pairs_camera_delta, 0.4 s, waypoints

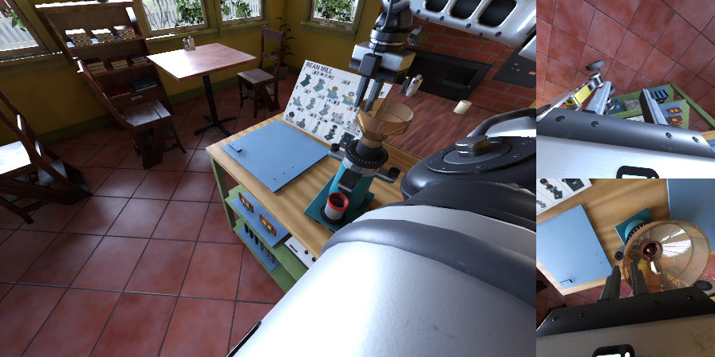R 240 -188 490, 0 68 73, 59 59 -55, 19. L -392 233 247, 0 69 73, -21 -71 67, 52. Base. Head -42 47. Camera 1343, 0 -68 -73

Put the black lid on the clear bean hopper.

R: position x=+2 y=-19 z=-33 rotation rx=+0.0 ry=-0.4 rz=-0.4 | L: position x=+0 y=+0 z=+0
